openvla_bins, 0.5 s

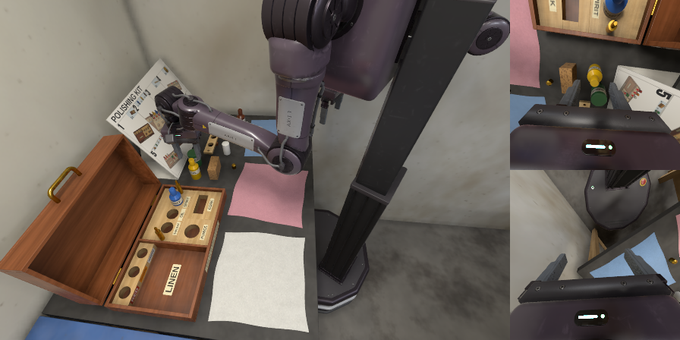R 292 -220 958, 5 67 74, -63 59 -50, 110. L -224 -51 842, 5 67 74, -99 -3 10, 54. Base. Camera 1508, -5 -67 -74

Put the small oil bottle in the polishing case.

128 128 128 128 128 128 255 129 138 139 128 128 128 126 128 128 128
